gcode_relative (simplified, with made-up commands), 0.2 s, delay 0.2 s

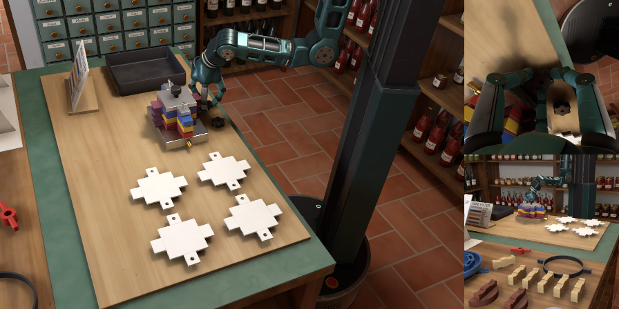R 414 -23 35, 0 0 -100, -83 56 0, 33, tips 0 -25 152, 21 12 152, -21 12 152. Base. Camera 363 1169 856, -3 -76 -65, -100 -1 6

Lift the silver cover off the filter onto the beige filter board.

G91 G1 X0.0 Y0.0 Z0.0 A0.0 B0.0 C0.0 S41.0
M100 (thumb) 0.0 -1.6 0.0
M100 (middle) -1.3 -0.2 0.0
